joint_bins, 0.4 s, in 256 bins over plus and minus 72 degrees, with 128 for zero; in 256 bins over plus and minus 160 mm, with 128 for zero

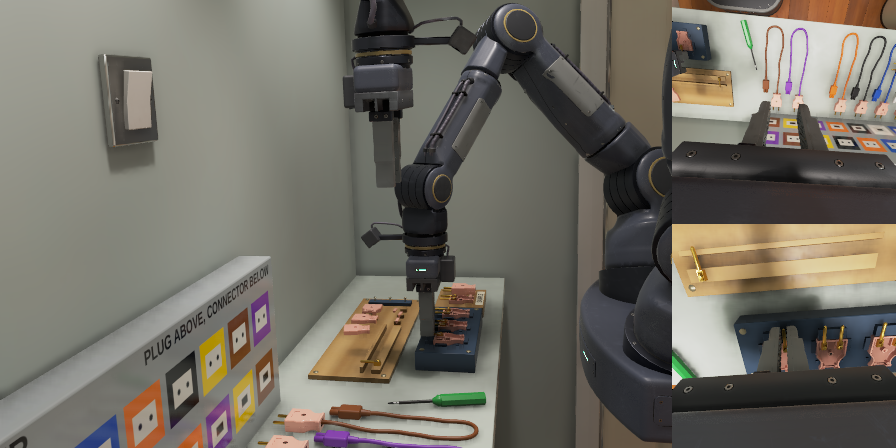R joints -23 46 7 104 -33 44 55, 411 -9 50, 0 1 -100, 1 -100 -1, 6. L joints -15 7 -9 87 -19 88 7, 413 270 326, -1 0 -100, 0 100 0, 30. Torso joints 514. Base. Camera 269 1054 417, 25 -95 -18, -97 -25 -5

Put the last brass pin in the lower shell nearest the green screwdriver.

128 126 129 128 129 130 128 40 128 128 128 128 128 128 128 69 128 128 128 128
